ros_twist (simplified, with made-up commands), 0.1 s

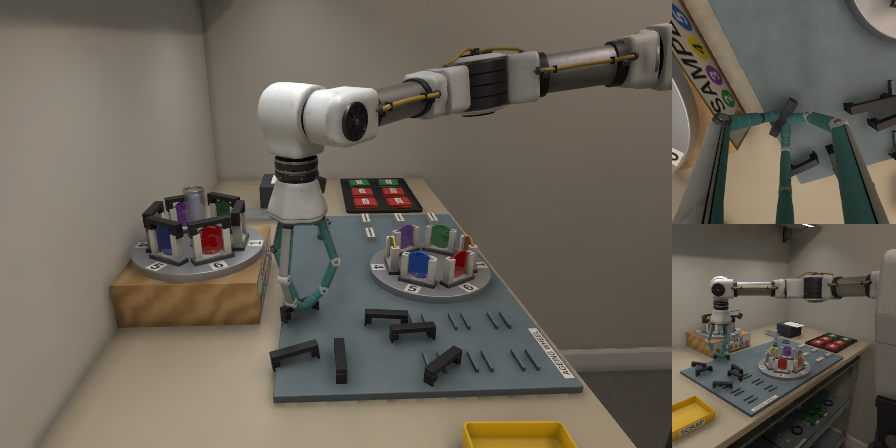R 723 -47 35, 0 0 -100, -64 77 0, 5, tips 0 -13 198, 4 6 196, -4 6 196. Base. Camera 679 570 414, -2 -93 -37, -100 2 0

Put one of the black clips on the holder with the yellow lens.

twist: {linear: {x: 0.000, y: 0.000, z: 0.000}, angular: {x: 0.00, y: 0.00, z: 0.00}}
gripper: {position: 0.000}
thumb: {thumb_x: 0.000, thumb_y: -0.036, thumb_z: 0.017}
index: {index_x: 0.031, index_y: 0.029, index_z: 0.020}
middle: {middle_x: -0.040, middle_y: 0.019, middle_z: 0.020}
cmd_vel: {linear: {x: 0.000, y: 0.000}, angular: {z: 0.00}}
